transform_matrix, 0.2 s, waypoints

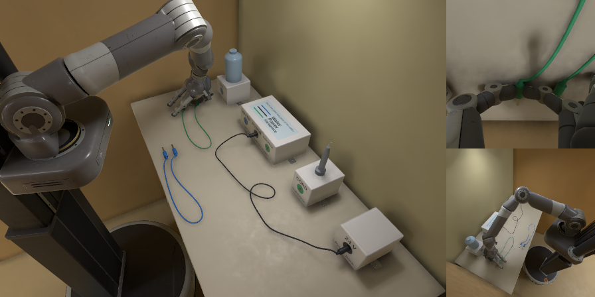R 403 528 5, -16 25 -95, -93 -38 5, 7, tips 0 -18 157, 30 121 160, 0 12 158, -30 118 163. Base. Camera 441 -551 816, 5 69 -72, 99 -11 -3
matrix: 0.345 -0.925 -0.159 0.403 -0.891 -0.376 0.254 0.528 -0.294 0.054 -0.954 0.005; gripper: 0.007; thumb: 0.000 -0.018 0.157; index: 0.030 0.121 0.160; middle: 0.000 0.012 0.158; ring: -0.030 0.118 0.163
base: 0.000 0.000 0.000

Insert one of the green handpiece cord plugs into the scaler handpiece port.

matrix: 0.344 -0.925 -0.160 0.402 -0.891 -0.376 0.254 0.528 -0.295 0.055 -0.954 0.003; gripper: 0.000; thumb: 0.000 0.003 0.144; index: 0.030 0.114 0.165; middle: 0.000 -0.018 0.137; ring: -0.030 0.110 0.169
